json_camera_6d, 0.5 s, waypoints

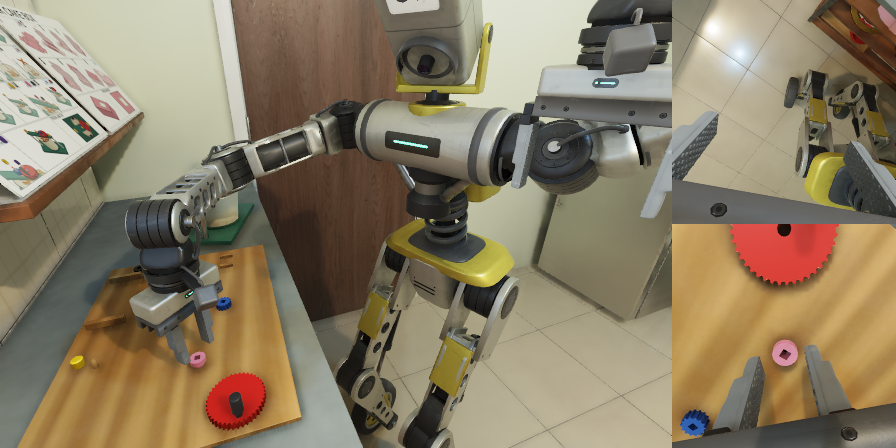R -218 186 517, 3 90 44, -46 40 -79, 36. L 261 -38 359, 3 90 44, -67 -31 67, 110. Base. Camera 441, -3 -90 -44
{"right": {"position": [-0.218, 0.186, 0.517], "rotation": [0.885, 0.181, -0.428, -0.464, 0.402, -0.789], "gripper": 0.036}, "left": {"position": [0.261, -0.038, 0.359], "rotation": [-0.740, 0.315, -0.594, -0.672, -0.309, 0.673], "gripper": 0.110}, "base": [0.000, 0.000, 0.000]}

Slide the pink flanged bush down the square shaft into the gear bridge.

{"right": {"position": [-0.220, 0.206, 0.528], "rotation": [0.881, 0.184, -0.435, -0.472, 0.401, -0.785], "gripper": 0.036}, "left": {"position": [0.260, -0.038, 0.359], "rotation": [-0.740, 0.315, -0.594, -0.671, -0.310, 0.673], "gripper": 0.110}, "base": [0.000, 0.000, 0.000]}
